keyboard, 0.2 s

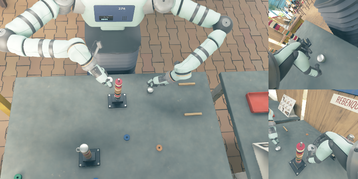R -23 877 459, 42 89 21, 44 0 -90, 16, tips 14 19 91, 14 58 92, 5 37 54. L 221 1072 539, 0 100 0, 100 0 10, 28, tips 13 -12 90, 13 -68 91, 5 -37 62. Base. Camera 1142, 9 90 43, 100 -10 0

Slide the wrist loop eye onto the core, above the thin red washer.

R> d13 r1 e4 x15
